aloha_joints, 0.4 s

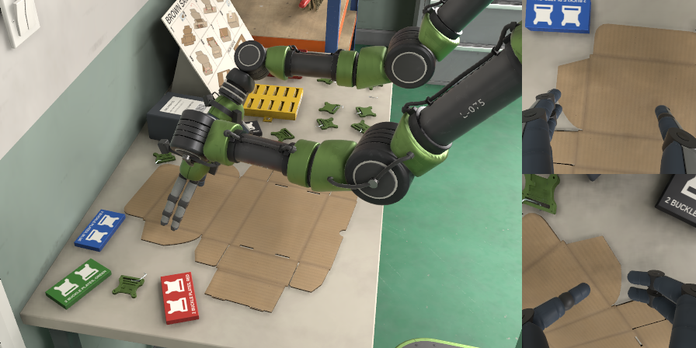R joints 1 27 61 44 -66 111, 684 -147 28, 7 11 -99, -53 -84 -14, 45, tips 0 -32 129, 12 31 130, -12 31 130. L joints -10 30 59 38 -73 83, 701 49 46, 30 1 -95, -8 -100 -3, 126, tips 0 75 145, 12 -74 147, -12 -74 147. Torso joints 686. Base. Camera 278 985 868, 21 -77 -60, -97 -26 -1
[-0.183, 0.532, 1.032, 0.669, -1.267, 1.444, 1.00, 0.000, 0.075, 0.145, 0.012, -0.074, 0.147, -0.012, -0.074, 0.147, 0.019, 0.476, 1.061, 0.766, -1.148, 1.932, 0.36, 0.000, -0.032, 0.129, 0.012, 0.031, 0.130, -0.012, 0.031, 0.130, 0.686, 0.000, 0.000, 0.000]

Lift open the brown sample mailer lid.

[-0.184, 0.538, 0.993, 0.676, -1.219, 1.408, 1.00, 0.000, 0.075, 0.145, 0.012, -0.074, 0.147, -0.012, -0.074, 0.147, 0.019, 0.473, 1.063, 0.767, -1.146, 1.930, 0.37, 0.000, -0.032, 0.129, 0.012, 0.031, 0.130, -0.012, 0.031, 0.130, 0.686, 0.000, 0.000, 0.000]
